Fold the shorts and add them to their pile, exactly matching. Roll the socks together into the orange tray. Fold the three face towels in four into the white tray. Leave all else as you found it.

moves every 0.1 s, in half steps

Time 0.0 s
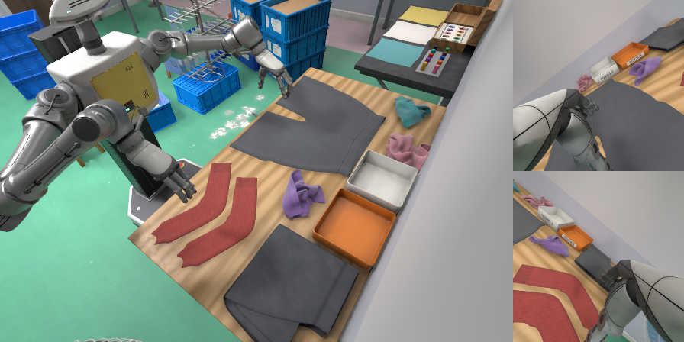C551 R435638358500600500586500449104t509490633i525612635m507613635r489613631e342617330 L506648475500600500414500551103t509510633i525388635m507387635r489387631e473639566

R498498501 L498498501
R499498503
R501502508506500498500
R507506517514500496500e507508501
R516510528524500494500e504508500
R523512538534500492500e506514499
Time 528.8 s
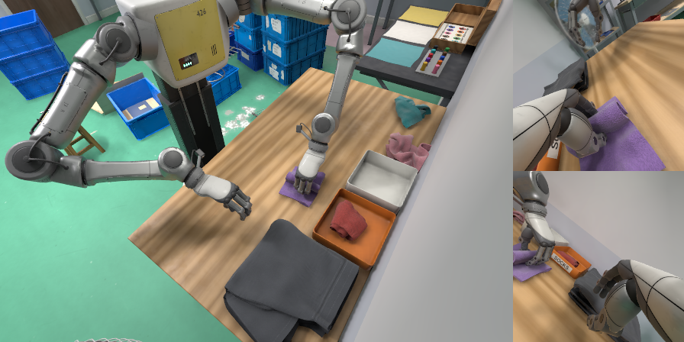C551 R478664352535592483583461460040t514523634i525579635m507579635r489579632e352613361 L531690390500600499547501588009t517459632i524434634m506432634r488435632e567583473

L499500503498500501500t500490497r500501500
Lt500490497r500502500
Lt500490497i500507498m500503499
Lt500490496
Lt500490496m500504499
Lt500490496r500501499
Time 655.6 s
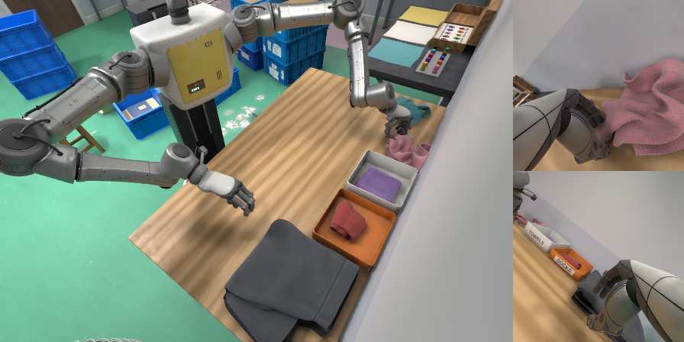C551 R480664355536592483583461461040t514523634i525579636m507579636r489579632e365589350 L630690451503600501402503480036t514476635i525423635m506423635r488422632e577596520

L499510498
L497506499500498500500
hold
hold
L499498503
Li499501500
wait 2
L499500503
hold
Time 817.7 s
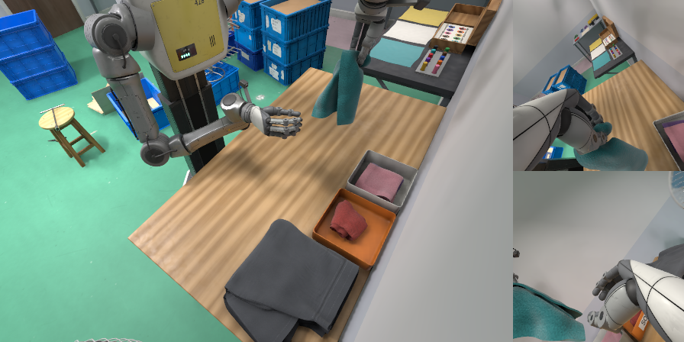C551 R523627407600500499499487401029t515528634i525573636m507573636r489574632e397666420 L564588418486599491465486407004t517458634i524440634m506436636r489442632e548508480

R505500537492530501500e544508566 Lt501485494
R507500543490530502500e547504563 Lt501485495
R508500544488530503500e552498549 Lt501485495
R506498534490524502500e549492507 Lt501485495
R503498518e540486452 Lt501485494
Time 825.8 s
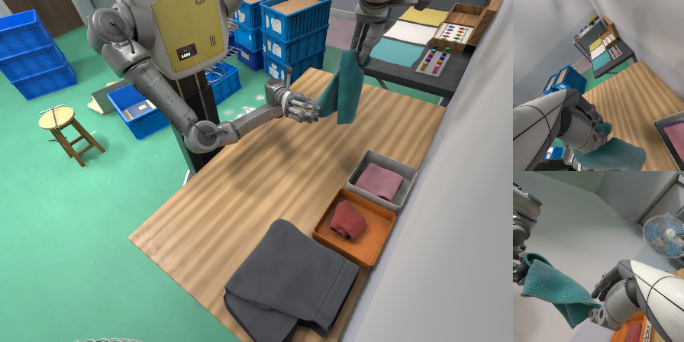C551 R541627417587500450453467418017t516535633i525565635m507570635r489566632e446643409 L565588417486599491466486407004t517458634i524440634m506436636r489441632e548507480

Rt500503500i500498500m500496500 Lt501485494
R497498499t500501501m500496501 Lt501485494
Rm500496500 Lt501485494
Rt500503499i500498499m500500499r500497500 Lt501485494
Rt501510497i499493499m500498499r500495500 Lt501485495
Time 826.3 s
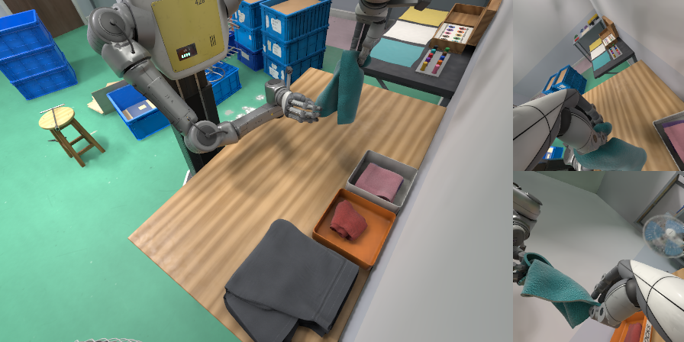C551 R541627416587500450453467418012t516537634i525564635m507566635r489565632e445643409 L565588417486599491466486407004t517458633i524440634m506436636r489442632e548507480

Rt501514496i499491498m500497499 Lt501485495
Rt501513496i499492498m500496499 Lt501485495
Rt500511496m500497499r500498500 Lt501485494
Rt500511496i499493497m500497499 Lt501485494
Rt500511496 Lt501485494
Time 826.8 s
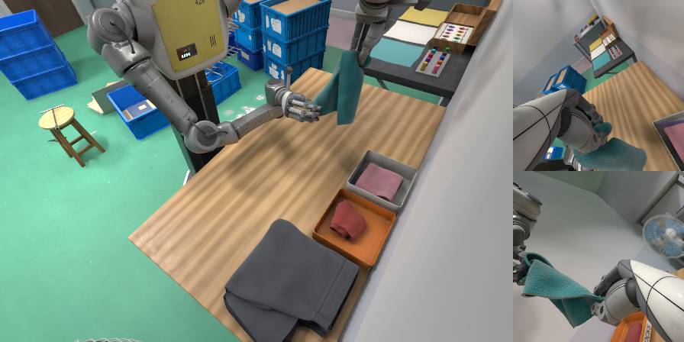C551 R541627416587500450453467418002t518544632i524560634m507563634r489559632e445643409 L565588417486599491465486407004t517458633i524440634m506436636r489442632e548507480

Rt500511496r500499500 Lt501485494
Rt500511496 Lt501485495
Rt500511496 Lt501485495
Rt500511496i499492497 Lt501485495
Rt500511496 Lt501485494
Rt500511496 Lt501485494
Rt500511496 Lt501485494
Rt500511496 Lt501485494
Rt500511496 Lt501485494
Rt500511496 Lt501485495
R494496501501498502500t500511496 Lt501485495
R489492500502494506500t500511496e486508493 L496500502499504498500t501485495
R487488499502492510500t500511496e477512488 L494500502499506498500t501485494
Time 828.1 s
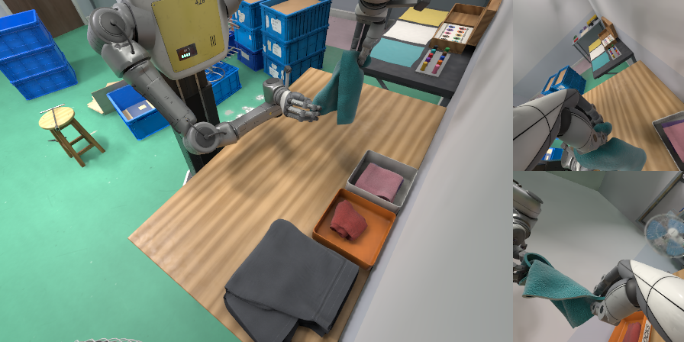C551 R540626416588503452456467417002t518544632i524560634m507563634r489558632e444644408 L565588418486599491464486408004t517458634i524440635m506436636r489442632e548507481

R482486499503490512500t500511496e472514486 L494500501501508497500t501485494
R480486500504486514500t500511496e466516486 L494500501501508497500t501485494
R479486496502484514500t500511496e458520490 L494502501501510497500t501485494
R477484497503484516500t500511496e461516484 L494502502501510497500t501485495
R477482497503484516500t500511496 L494502502501512497500t501485495
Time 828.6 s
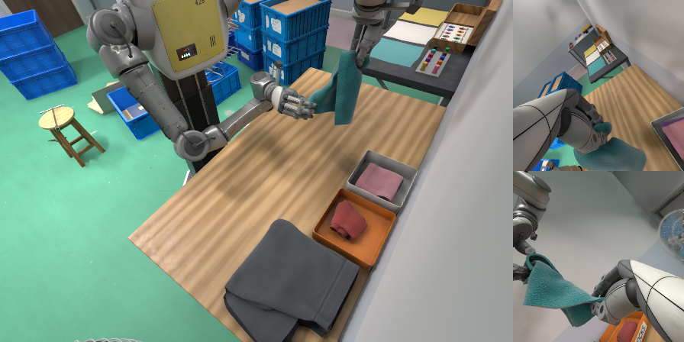C551 R536623416592517464472464411002t518544633i524560634m507563634r489558632e435648405 L564589418488599493456488411004t517458633i524440635m506436636r489442632e548507481

R478480499503484516500t500511496 L494502502501512497500t501485495
R480482498503484516500t501511496 L494502501501512497500t501485494
R479482496501484517500t501511496 L494502501501512497500t501486494
R481482495500484515500t501511496 L494502501501512497500t501486494
R482480495497484514500t501511496 L494502502501512497500t501486495m500507497
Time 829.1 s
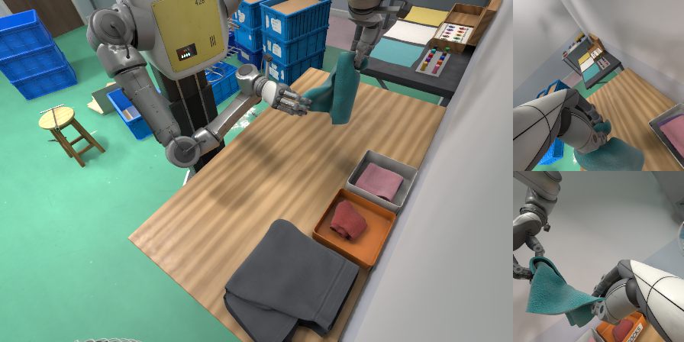C551 R532620416593530477489463408002t518544633i524560634m507563634r489558632e430648397 L564590418489599495447490416003t517458633i524440634m506436636r489442632e548507481

R482480495497486514500t501511496 L494504502499512498500t501485495
R483480496496486517500t501511496e491480465 L496504502498514496500t501486495
R483480496495486518500t501511496 L496504502500514496500t501486495
R485478496493484518500t501511496 L496504500500514496500t501486495
R484478494493484520500t501511496 L495506498501514497500t501486495
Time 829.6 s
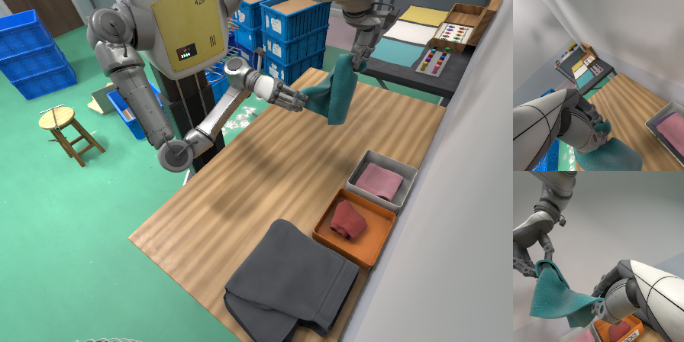C551 R528615415589545489509458410002t518544633i524560634m507563634r489558632e427643389 L563592418491600496436492424003t517458633i524440635m506436636r489442632e548506482

R484476494493486520500t501511496r500499500 L496506500499516498500t501486495
R484476494492486521500t501511496 L496506502498516496500t501486495
R485476496489484520500t501511496e501464458 L496504502498516496500t501486495
R487474495488484518500t501511496m500497500e501460456 L496504500500516496500t501486495
R488476492488486518500t501511496e500462461 L496504500500516496500t501486495
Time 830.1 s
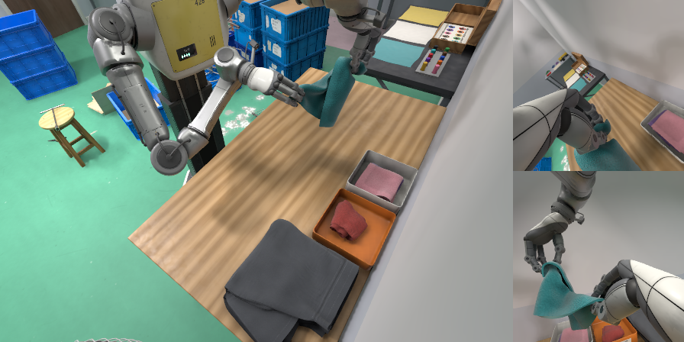C551 R524610413580559496529454416001t518544633i524560634m507562634r489558632e427635379 L563594418494600497426494433003t517457633i524440635m506437636r489442632e549507484

R488476492488486518500t501511496i499492498e500462465 L496504500498516496500t501486495
R488476492486488517500t501512496i499491498e499462463 L496504502498516496500t501486495
R491476493484488513500t501512496e498462466 L496506502498516496500t501486495
R492478492486488513500t501513495m499497499r500499500e496462467 L496504502498516496500t501489496i500506498m500505498r500499500
R494480492485488511500t501514495i498491497r500498500 L496504500496516495500t500496499i500502500m500503499r500497500
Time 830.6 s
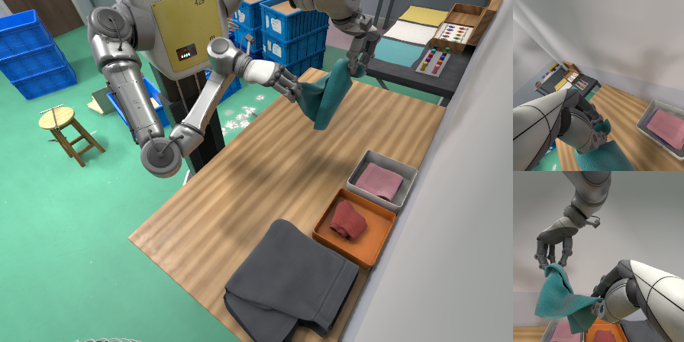C551 R522605411572569496545449426000t517543633i525559635m506561634r489557632e427626371 L563596418497600497417495445003t517458633i524440635m506436636r489441632e550507485

R493480490483488512500t501514495m500497499 L496502500496516495500t499506501i501495501m500498500r500492500
R494478492483488512500t501514495 L496504502496516495500t499505501i500496501m500500499r500496499e501498508
R494478492485490511500t501514495i499490496 L496504502494518496500t499507500i500494500m500498499r500494499
R494478492485490511500t501514495m500497499 L496504500494518496500t500503500i500499500m500500499r500499500
R496478491483488512500t501514495 L496502500494518496500t499504500i500498500m500497500r500496500
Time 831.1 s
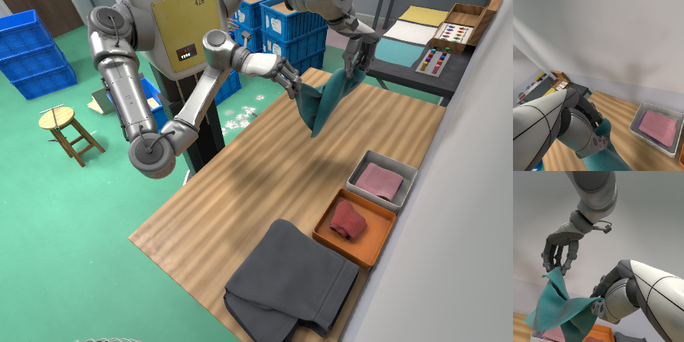C551 R521601408566575493556445438000t518544633i525559635m507560634r489556632e427616364 L562597417499600493410497457015t516465634i525434635m506434635r489434631e551506489

R496478491483488512500t501514495r500499500 L497502499493518494500t499505500i500495500m500494500r500494500
R495484493488492507500t501514495e493464479 L498502501496512495500t499508500i500491500m500491501r500491500
Rt501514495 Lt499507500i500492500m500492500r500492500
Rt501514495 L496498502
Rt501514495
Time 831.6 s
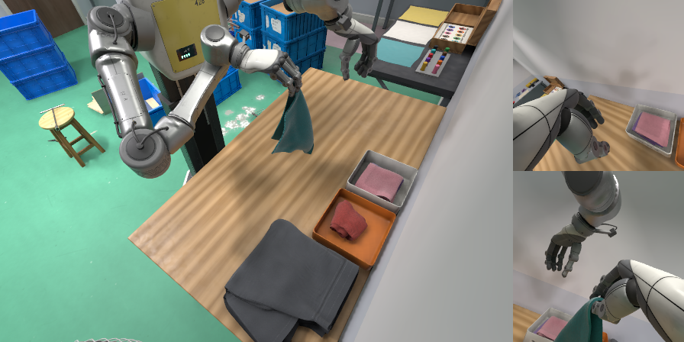C551 R520598407562578490562443446000t518544633i526559635m507560635r489555632e426609360 L562598417502600490406498465033t514474634i525425636m506424635r489424631e552506491

Rt501514494
Rt501514494i497489496
R499498503t501514494
R500498504t501514495
Rt501515495
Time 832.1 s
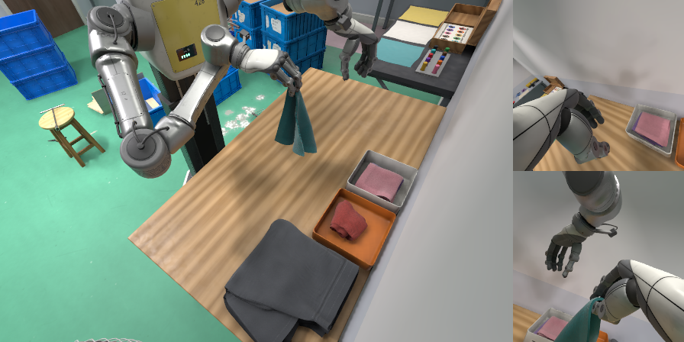C551 R520598407562578490562443446000t517544633i525559635m507560634r489555632e426609360 L562598417502600490406498465034t514474634i525425636m506424635r489424631e552506491

Rt501515495
Rt501515495
Rt501515494m500496499r500499500
Rt501515494
Rt501515494i498488496
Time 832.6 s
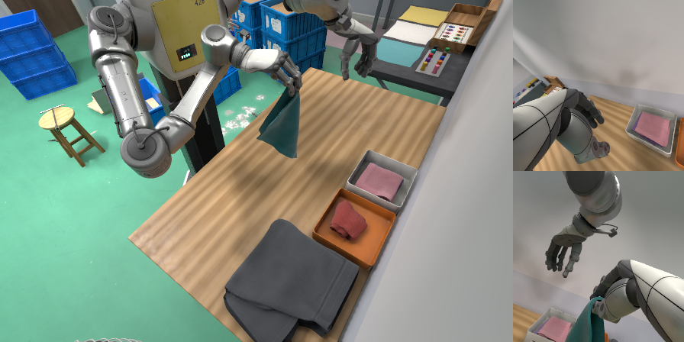C551 R520598407562578490562443446000t518544634i525559636m507559635r489554632e426609360 L562598417502600490406498465034t514474634i525425636m506424635r489424631e552506491

R497492497494496502500t501515494 L498500501497506499500t500503500i500497500m500497500r500497500
R497486493488492507500t501516494 L498502501495514498500
R496480491484490509500t502516494r500499500 L496504502494518496500
R495480489482488510500t502516494m499496498 L499502503491520495500
R497482488485488511500t502516494 L499504503492520497500
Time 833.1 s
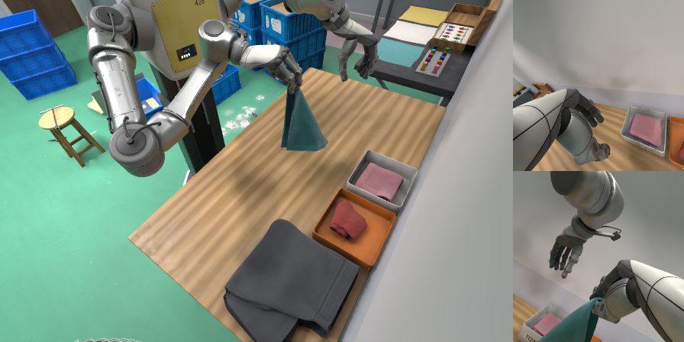C551 R520595404558580486570442458000t517544634i525558636m506559635r489553632e425602356 L563599416503599485402499478039t514477634i525422636m506421635r489421631e554507495

R496482486485488511500t502516494 L498504501492520497500
R496484486484488509500t502516494 L498504501492522497500
R495484485483486507500t502516494e472458480 L499504503490524498500
R499486483483486507500t502516494e469460479 L502506504490524498500
R500484480483486505500t502516494e469462483 L504506505488524498500e534540544
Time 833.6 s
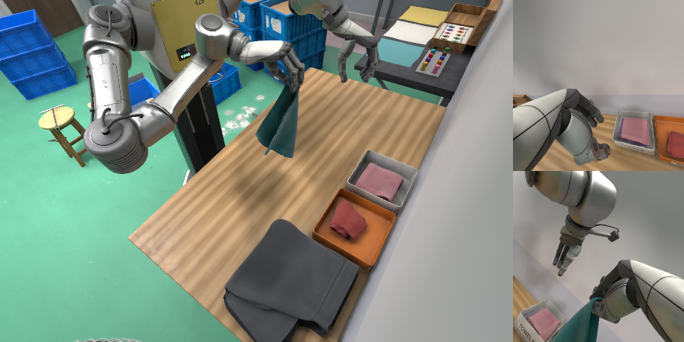C551 R520592400554582481578443473000t517544634i525558636m506559635r489553632e419592351 L563600416502598478400501496039t514477634i525422636m506421635r489421631e559511503

R501486478483486505500t502516494 L506506504487526501500
R502486475483486505500t502516494 L509508505486528502500
R502488475485486505500t502516494 L509508505484528503500
R500488476484486503500t502516494 L509508505482528503500
R500488476484484503500t502516494 L506506504483528505500
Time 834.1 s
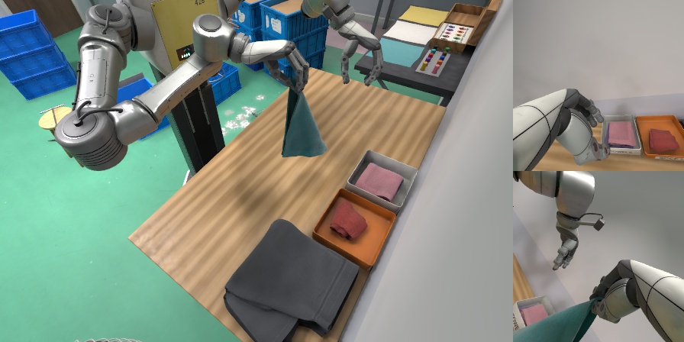C551 R521589393553581474583444494000t517544634i525558636m506558635r489553632e412584348 L565602416493594466403501523039t514477634i525422636m506421635r489421631e566521518

R500490476484484503500t502516494 L505508502485528505500
R499490477486484502500t502516494 L507508501485528506500
R498492479487486501500t502516494 L507508501485526506500
R497494482487486501500t501516494 L506508499486526508500
R495496483487484501500t501516494 L504510498486526508500
